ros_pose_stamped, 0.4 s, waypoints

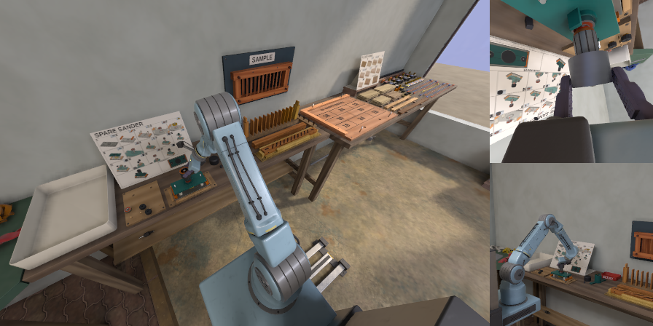R 631 84 119, 28 66 -70, -91 41 1, 48. Base. Camera 10 141 686, 61 -38 -70, -53 -85 0
pose: {position: {x: 0.6309, y: 0.0842, z: 0.1188}, orientation: {x: -0.500, y: 0.774, z: 0.216, w: 0.323}}
gripper: {position: 0.0484}
base: {forward: 0.0000, left: 0.0000, turn_left: 0.000}

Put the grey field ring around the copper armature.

pose: {position: {x: 0.6303, y: 0.0843, z: 0.0967}, orientation: {x: -0.499, y: 0.774, z: 0.217, w: 0.323}}
gripper: {position: 0.0426}
